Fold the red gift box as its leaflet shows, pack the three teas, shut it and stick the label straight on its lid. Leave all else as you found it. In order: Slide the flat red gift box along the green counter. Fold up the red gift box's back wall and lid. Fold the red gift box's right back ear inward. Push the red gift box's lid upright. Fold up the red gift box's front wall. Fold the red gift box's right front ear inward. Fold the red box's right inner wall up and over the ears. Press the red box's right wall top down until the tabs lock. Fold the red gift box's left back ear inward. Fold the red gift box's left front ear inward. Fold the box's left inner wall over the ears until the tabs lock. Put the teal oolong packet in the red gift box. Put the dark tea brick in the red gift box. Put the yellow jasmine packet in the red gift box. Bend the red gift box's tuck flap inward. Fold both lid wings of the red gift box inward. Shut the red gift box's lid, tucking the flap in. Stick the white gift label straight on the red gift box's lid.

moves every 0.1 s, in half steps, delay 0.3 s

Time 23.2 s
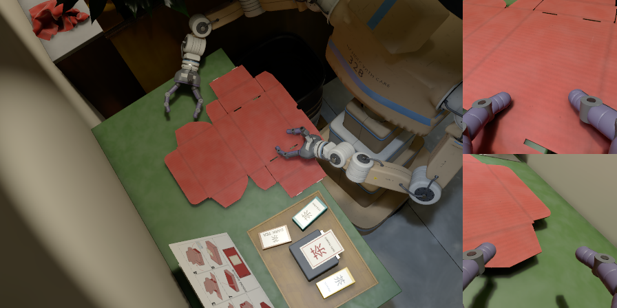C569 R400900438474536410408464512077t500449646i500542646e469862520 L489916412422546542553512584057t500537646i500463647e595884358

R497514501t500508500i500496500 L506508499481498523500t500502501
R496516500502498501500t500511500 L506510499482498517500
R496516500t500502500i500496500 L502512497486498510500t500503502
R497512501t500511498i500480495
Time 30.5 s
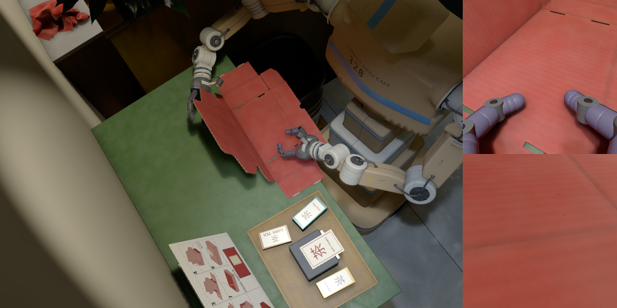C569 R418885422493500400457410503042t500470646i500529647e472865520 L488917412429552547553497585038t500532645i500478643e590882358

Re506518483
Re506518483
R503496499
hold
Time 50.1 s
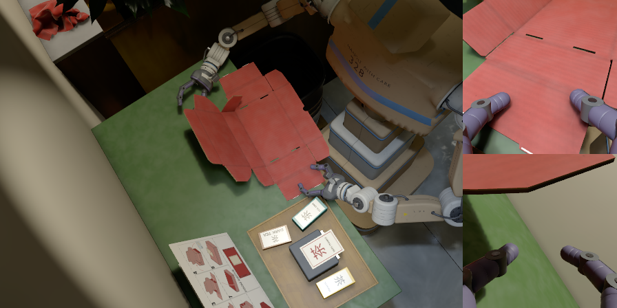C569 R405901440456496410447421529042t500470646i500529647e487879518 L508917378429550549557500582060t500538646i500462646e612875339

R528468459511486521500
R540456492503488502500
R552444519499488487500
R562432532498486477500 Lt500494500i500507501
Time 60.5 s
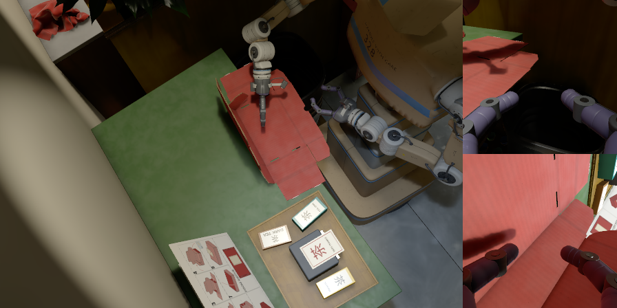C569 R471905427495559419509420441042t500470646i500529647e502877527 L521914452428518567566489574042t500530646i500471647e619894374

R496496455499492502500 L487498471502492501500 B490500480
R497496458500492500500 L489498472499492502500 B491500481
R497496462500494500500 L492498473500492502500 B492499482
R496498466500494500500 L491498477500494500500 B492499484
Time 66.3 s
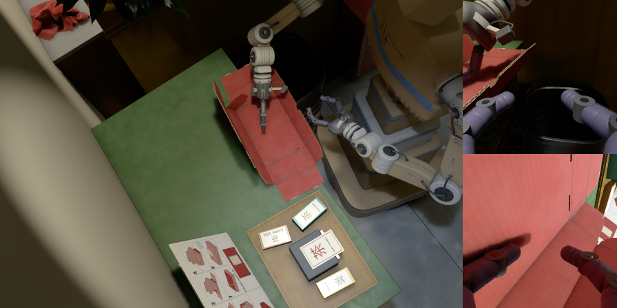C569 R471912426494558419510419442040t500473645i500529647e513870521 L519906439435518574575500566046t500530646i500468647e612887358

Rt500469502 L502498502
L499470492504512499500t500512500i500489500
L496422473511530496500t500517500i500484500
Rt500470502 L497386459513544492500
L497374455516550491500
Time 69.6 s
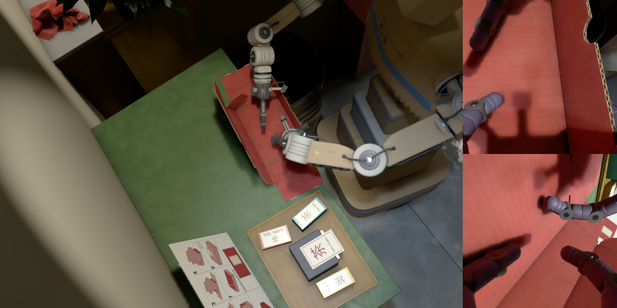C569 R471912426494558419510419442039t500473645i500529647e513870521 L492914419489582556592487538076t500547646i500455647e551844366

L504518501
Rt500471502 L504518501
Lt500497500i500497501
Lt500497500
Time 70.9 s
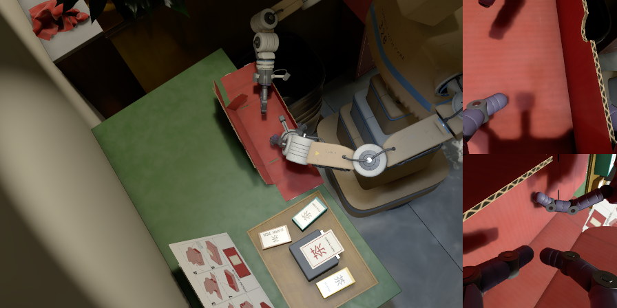C569 R473901437489553416512417446000t500491641i500502638e516873531 L491915419486582556592489538070t500546646i500460645e551845366

R522460611484510513500t500495502 Li500485502
R526510598492512499500 Lt500499500i500484502
R532560587502516486500t500501500 Li500483502
R534584575508518479500t500501500e577504539 Lt500500501i500482502
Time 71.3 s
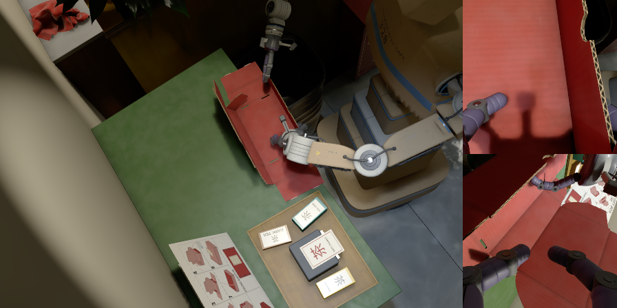C569 R476889462476538411519412457019t500481646i500517646e530876556 L491915419486582556592490538070t500546646i500459646e551845366

R532588564510518477500 Lt500500501i500481502
R516574525507512485500 Lt500501500i500480501
R495550483503506492500 Lt500500499i500479501
R483528469503502496500 Li500479501
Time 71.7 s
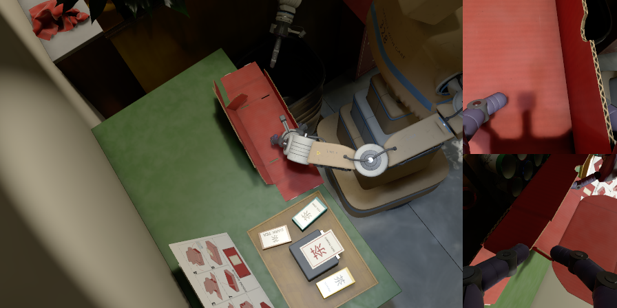C569 R483901480470543415504411454020t500482646i500518646e546875570 L491915419486582556592490538071t500546646i500459646e551845366

R478512474505500497500 Li500478501
R462500473509496493500 Li500476500
R445494464512494490500 Li500475500
R446490448516492489500 Li500475499
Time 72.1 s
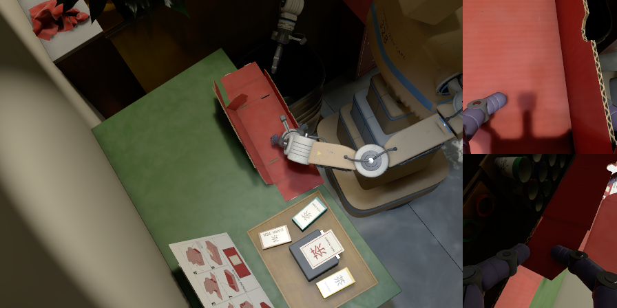C569 R482912478469547417497413451020t500482646i500518646e549879567 L491915419485582556592490539072t500547646i500459646e551845366

R461492432520492489500 Li500474499
R486494425521488497500 Lt500499501i500473499
R511494423519484509500 Li500472499
R536496433516480523500i500502501 Li500471498
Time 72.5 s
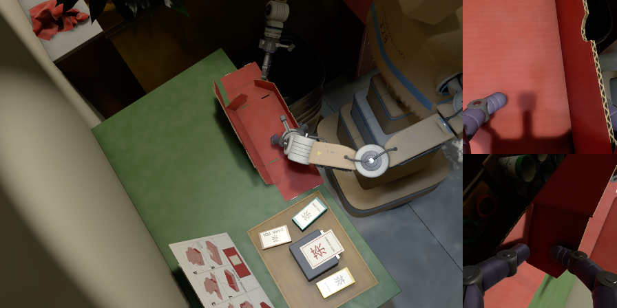C569 R472911469476556421494418443019t500482646i500517646e534877558 L491915419485582555592490539072t500547646i500458647e551845366

R549498449515476531500 Li500470498
R544500467511480528500i500502501 Li500469497
R529500483507488517500
R507500497502496502500 Lt500499500i500469497
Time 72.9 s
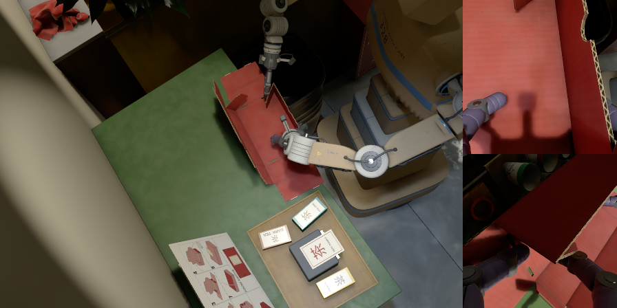C569 R476910454480564426510427433019t500482646i500518646e524876546 L491915419485582556592490538072t500547646i500458647e551845366

R486498512495504491500 Li500471497
R463492538493514481500
R446486568490520474500 Li500471497
R439482585489522472500i500499500
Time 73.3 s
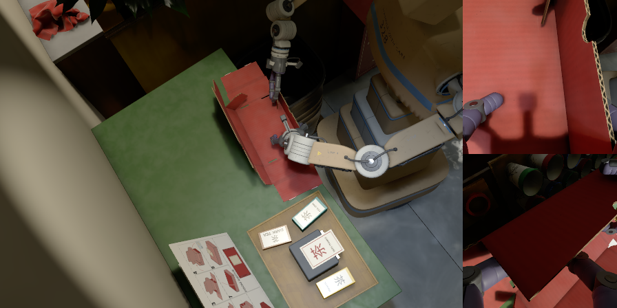C569 R480911451479566428523431431021t500481646i500519647e525877545 L492915419485582556592490538075t500547646i500455646e551845365

R441480583490520474500
R463486551494512485500
R487494518 Lt500499499
Lt500494499i500504501
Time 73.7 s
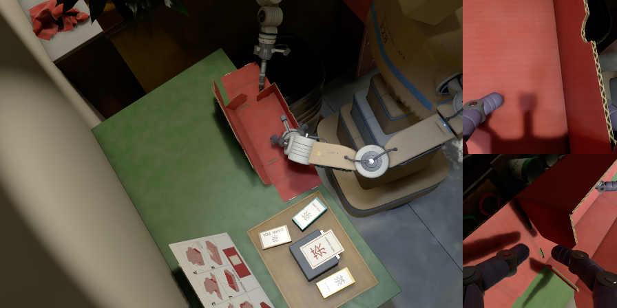C569 R470908464480564426502424435021t500481646i500519647e523873551 L492915419485582556592491538075t500547646i500455646e551845365

Li500510501
Lt500495500i500512501
Li500511501
R504496499500500500500
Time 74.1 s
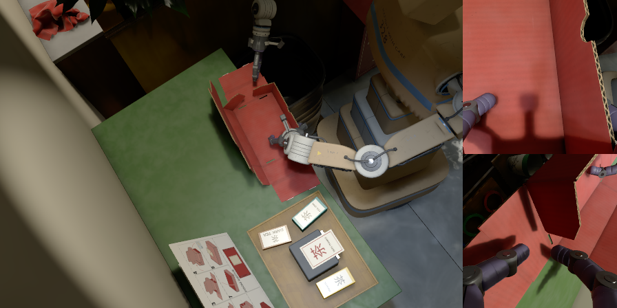C569 R466907471481563425493423437020t500481646i500519647e521870554 L491915420484582556592492538079t500544645i500449646e552846365

hold
R522502514494502501500t500490500i500510499
R563512545477506502500t500489500e591536560
R588530566474506510500 Li500509502
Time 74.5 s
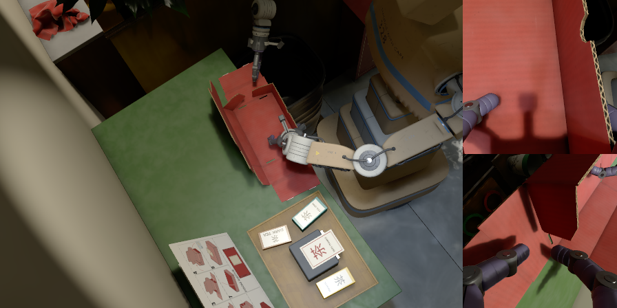C569 R466907471481563425493423437020t500481646i500518647e521870554 L490915420485582556592491538074t500541645i500451645e551845366

R584556569490498521500i500504500 Lt500500501i500506502
R569580560509492528500 Lt500502501i500505502
R561596557521488532500 Li500505501
R557600556525486533500 Lt500502500
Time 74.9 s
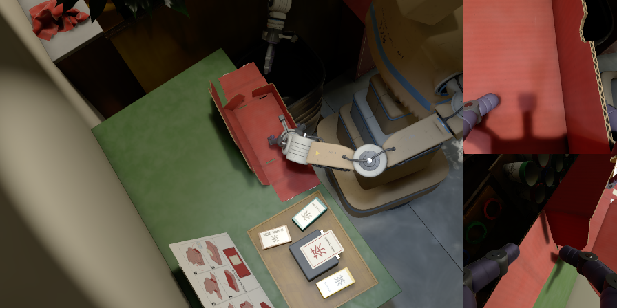C569 R476910479477554419493416446039t500471646i500527646e538875565 L490915420485582556592491538074t500541645i500451645e551845366

R557602556527486533500 Li500504502
R550592551527488533500
R531572544527488533500 Li500503502
R495534528525490531500 Lt500498500i500506502
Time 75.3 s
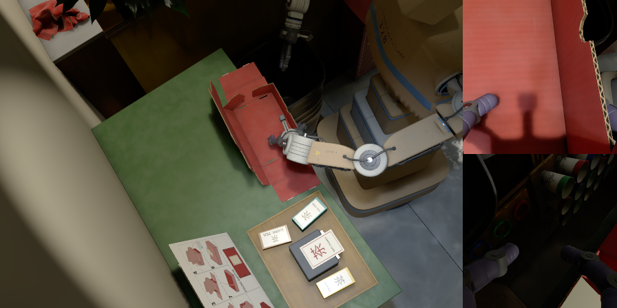C569 R491933494470558424520426435041t500471646i500528646e556876573 L490915420485582556592491538079t500545646i500450645e551845366

R442478506522494524500 Lt500496500i500509502
R406438490519498519500 Li500510502
R393424484517498519500 Li500509502
R397428483517498519500 Lt500499500i500507502
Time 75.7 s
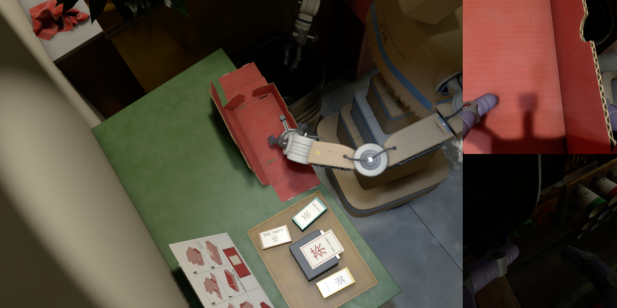C569 R494945502462564433540446426041t500471646i500528646e564876574 L491915420485582556592491538079t500545646i500449645e551845366

R399432483515498521500 Lt500501500i500505502
R421462487511500516500 Li500504502
R451516490509500510500 Lt500501500
R481554491
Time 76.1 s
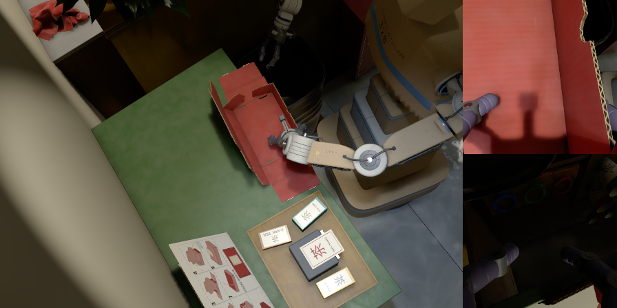C569 R470930499454566440548462421041t500471646i500528646e550875572 L490915420485582556592491538076t500543646i500450645e551845366

R493564495 Li500503502
R489552490 Lt500500501
R475522482
R466502476
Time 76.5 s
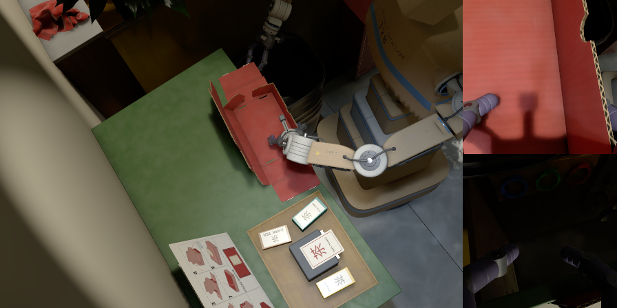C569 R461935497450566443551469420041t500471646i500528646e542877566 L490915420485582556592491538078t500545646i500450645e551845366

R465496478 Lt500497500i500507502
R474488483 Lt500494499i500511501
R487470496
R493452503 Lt500496500
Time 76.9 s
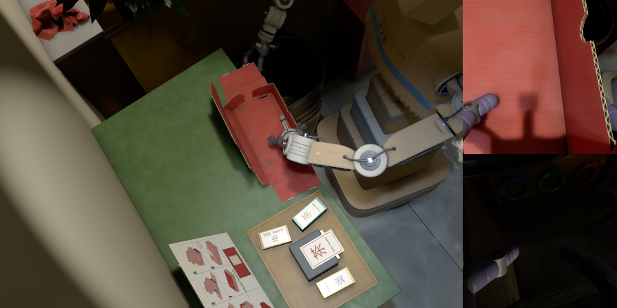C569 R454940493450565443551469420041t500471646i500528646e538879559 L490915420485582556592491538080t500546646i500450645e551845366

R494440511
R500434510498500500500
R509434506494502499500i500501500 Lt500499500i500509502
R518436499490502500500e513494520 Lt500501500i500507502
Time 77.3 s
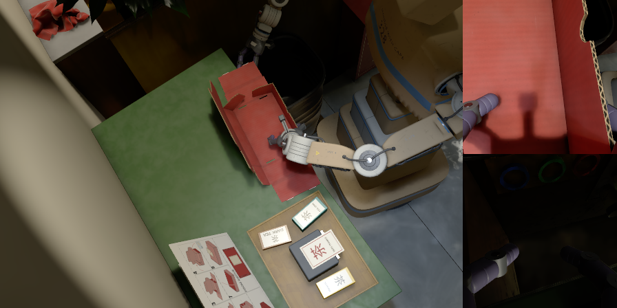C569 R451934493450566443551469419041t500471646i500528646e534878558 L490915420485582556592491538074t500541645i500451645e551845366

R525436494486502500500 Lt500502500i500505502
R528436491484504499500
R528438489484504499500 Lt500501500i500504502
R526442480482504499500 Lt500501501i500504502
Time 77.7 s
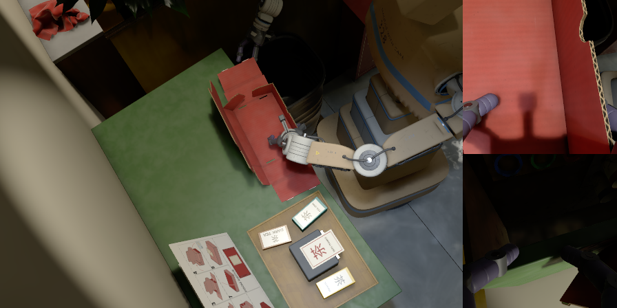C569 R453919494449562441549465420041t500471646i500528646e535875563 L490915420485582556592491538075t500542646i500450645e551845366

R522448467480504499500 Li500503502
R516452456480506499500i500502501
R513454449478506500500 Lt500499500i500505502
R512458443478506500500 Lt500495500i500509502
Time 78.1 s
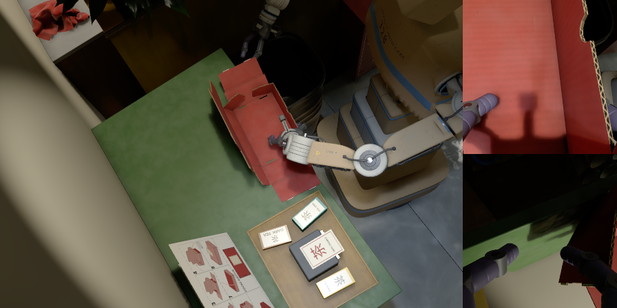C569 R458908491447556436547456423041t500471646i500528646e540874568 L490915420485582556592491538078t500544646i500450645e551845366

R512466441478506500500i500501500 Li500511502
R512474439478506500500 Lt500495500
R515486436480506499500
R515492434480504499500
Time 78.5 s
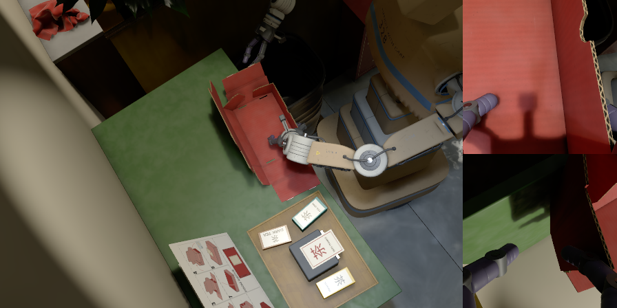C569 R461897479444545430543443430042t500471646i500529647e541878564 L490915420485582556592491538077t500544646i500450645e551845366

R513494435482504499500 Lt500499500i500509502
R510502439489504496500 Lt500501500i500507502
R507510444504502490500 Lt500502500i500505502
R502516454512498488500 Lt500502500
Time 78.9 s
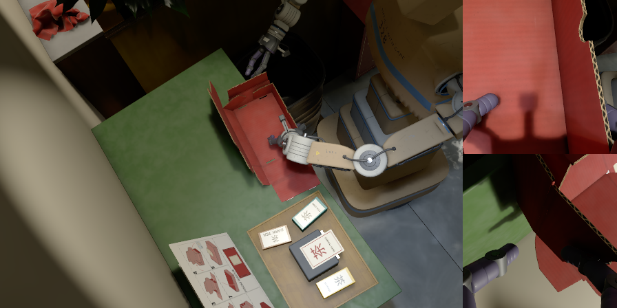C569 R463894465442534426540432438042t500471646i500529647e544885554 L490915420485582556592491538074t500541646i500450645e551845366

R496524465514498490500 Lt500502500i500504502
R492528474512498492500i500502500
R489530480509498493500i500501500 Lt500501500i500503502
R490526486507498495500
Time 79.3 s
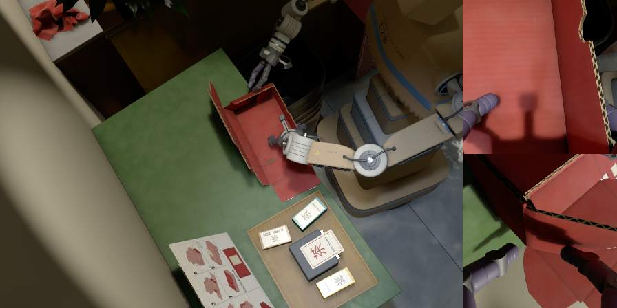C569 R464897455444539427535431437042t500471646i500529646e542888545 L490915420485582556592491538077t500543646i500450645e551845366

Ri500498500
R501506496i500496500
Ri500495500
Ri500494500
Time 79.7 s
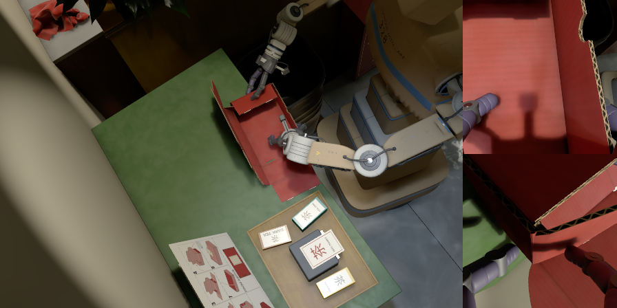C569 R462902452447544428533432434046t500471646i500533646e538887540 L490915420485582556592491538078t500545646i500450645e551845366

Ri500493500
hold
Ri500492500
R500504498508500499500i500491500 Li500504502
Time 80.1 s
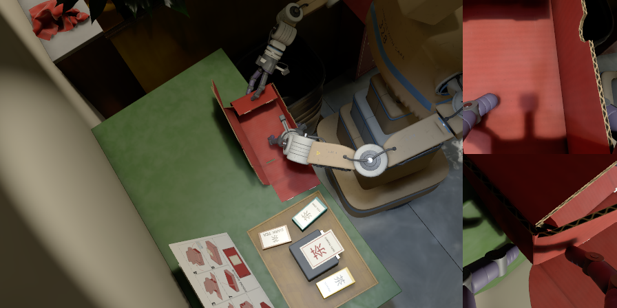C569 R462903451447545428533432434046t500471646i500533646e538887540 L490915420485582556592491538079t500545646i500450645e551845366

R501506496518498501500 Lt500499500
R503508494524496504500i500491499
R503510492528496505500i500490499 Li500505502
R502498498498500500500 L502498498500500500500
